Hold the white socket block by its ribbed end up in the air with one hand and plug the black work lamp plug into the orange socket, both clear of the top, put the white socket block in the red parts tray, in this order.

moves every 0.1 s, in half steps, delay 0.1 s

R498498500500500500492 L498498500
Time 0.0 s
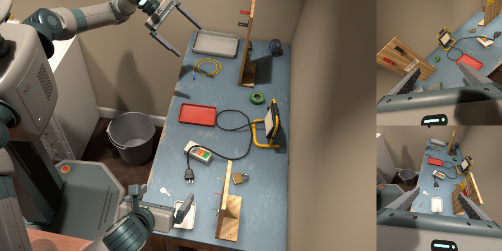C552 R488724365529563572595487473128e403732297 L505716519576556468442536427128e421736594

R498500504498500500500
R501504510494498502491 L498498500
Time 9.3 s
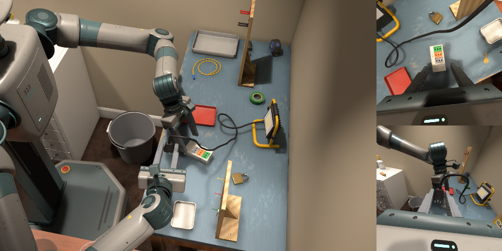C552 R488728406509531595600500490035e411721297 L505766436530594483449501414074e473726528

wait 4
R498498506 L498496504
R497498508 L496496506
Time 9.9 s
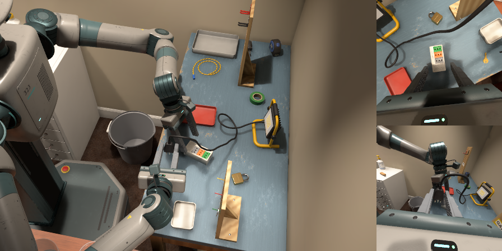C552 R488728406509531595600500490035e411721297 L505766436530594483449500414074e473726529

hold
hold
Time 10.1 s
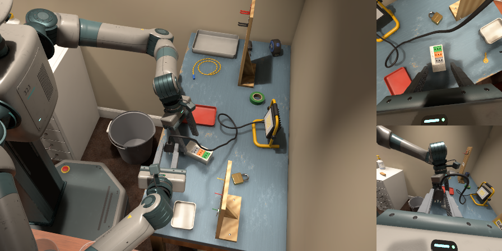C552 R488728407509531595600500490035e411721297 L505766436530594483449500414074e473726529

L498498502
hold
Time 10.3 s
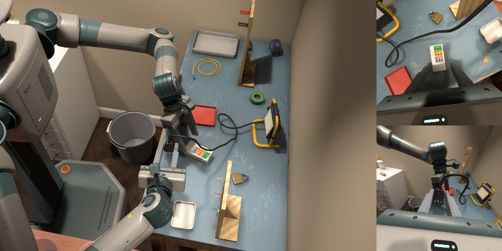C552 R488728407509531595600500490035e411721297 L505766436530594483449500414074e473726529

hold
L502506502
L504516500500498500500
L506534500
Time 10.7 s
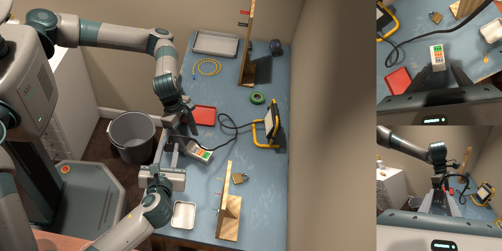C552 R488728407509531595600500490035e411721297 L505767436530594483449500414074e473726529

L508550499
L508556497
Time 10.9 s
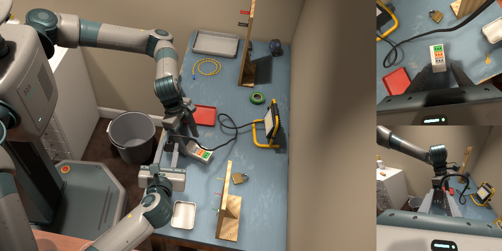C552 R488728407509531595600500490035e411721297 L506769436530594483450500413074e472727529

L508554497
L504540498
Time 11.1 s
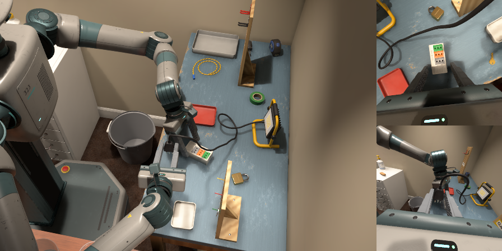C552 R488728407509531595600500490035e411721297 L507775436530594483450500413074e471730529

L502528500
L500516500
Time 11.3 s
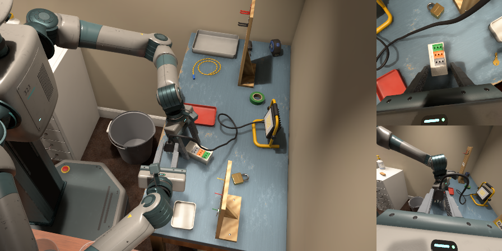C552 R488728407509531595600500490035e411721297 L507778435530594483450500413074e471732528

hold
hold
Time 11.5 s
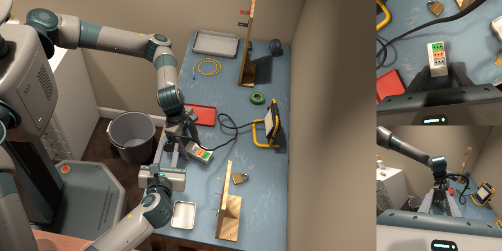C552 R488728407509531595600500490035e411721297 L507780435530594483450500413074e470733528

hold
L498498502500500500460
L498498502500500500460
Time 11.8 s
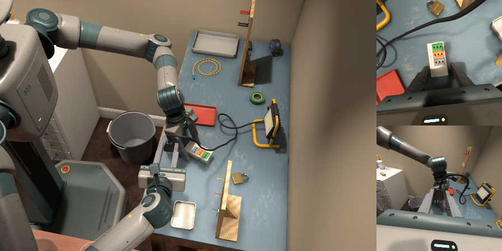C552 R488728407509531595600500490035e411721297 L507780435530594483450500413074e470733528

L498498502500500500460
L498498502498500500460
